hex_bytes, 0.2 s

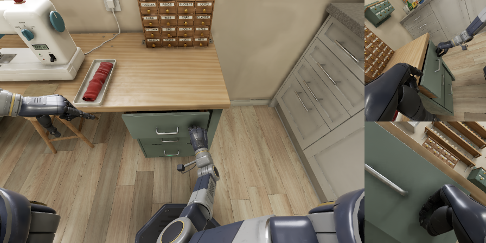R 43 669 414, -16 61 77, -12 -79 60, 0, tips 13 37 122, 19 47 123, 7 43 68, -10 41 61, -21 40 55. L -347 435 288, 18 98 3, -87 17 -46, 71, tips 15 12 123, 15 -106 124, 7 -44 74, -10 -40 66, -21 -39 60. Base. Head 0 55. Camera 745, 0 82 57, 100 0 0

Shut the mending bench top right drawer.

7F68268338037F180BFFF800800800800800800800800800800800800800800800800800800800800800413800800800800800800800800800800800800800800800800800800800800
